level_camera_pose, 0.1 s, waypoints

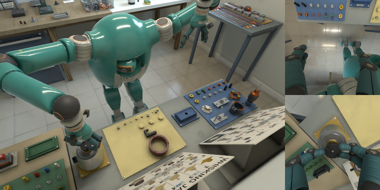R -211 601 299, 0 100 0, 99 0 -12, 31, tips 0 -26 129, 12 22 130, -12 23 130. L 273 435 803, 0 100 0, -89 0 -46, 126, tips 0 75 145, 12 -74 147, -12 -74 147. Base. Camera 709, 1 72 69, 100 -1 0
R447650325500600500599500488031t500500500i500500500m500500500 L568609451500600500411500454126t500500500i500500500m500500500 B500500500

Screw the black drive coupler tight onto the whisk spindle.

R447650325499600500598501481016t500507498i500496499m500493498 B499500500
